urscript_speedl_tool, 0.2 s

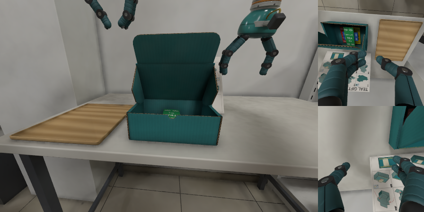R 266 3 387, 0 98 20, -99 -2 13, 100, tips 0 -59 146, 12 58 147, -12 58 147. L -104 -108 329, 2 98 19, -100 0 9, 22, tips 0 21 145, 12 -18 146, -12 -19 147. Base. Head 5 18. Camera 193, 0 30 95, 100 0 0

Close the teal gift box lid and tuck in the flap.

speedl(in_tool([-0.108, 0.113, 0.108, 0.01, 0.39, 0.19]), a=5) # right
rq_move(52) # right
set_thumb([0.000, 0.000, 0.000]) # right
set_index([0.000, 0.000, 0.000]) # right
set_middle([0.000, 0.000, 0.000]) # right
speedl(in_tool([-0.073, -0.252, 0.019, -0.01, 0.15, 0.01]), a=5) # left
rq_move(210) # left
set_thumb([0.000, 0.000, 0.000]) # left
set_index([0.000, 0.000, 0.000]) # left
set_middle([0.000, 0.000, 0.000]) # left
set_base([0.000, 0.000, 0.00])
set_head([0.00, 0.00])
